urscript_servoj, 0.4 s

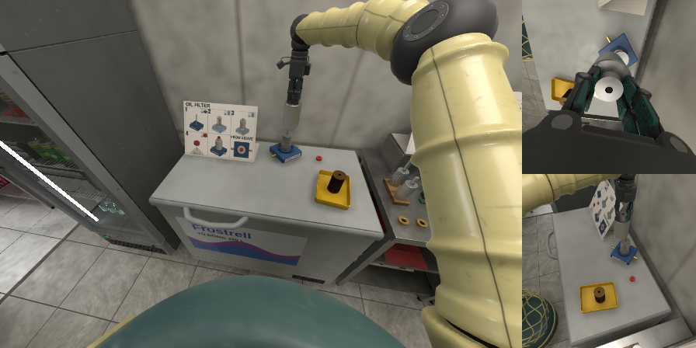R joints 123 -4 41 47 -31 -84 -54, 937 70 353, -2 0 -100, 100 -8 -2, 40. Torso joints 665. Camera 130 20 656, 69 17 -70, 24 -97 0
servoj([2.1412, -0.0663, 0.7101, 0.8159, -0.5482, -1.4736, -0.9390])
rq_move(165)
set_torso([0.665])

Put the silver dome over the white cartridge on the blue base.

servoj([2.0318, -0.1484, 0.6926, 0.5671, -0.5525, -1.5562, -1.0054])
rq_move(187)
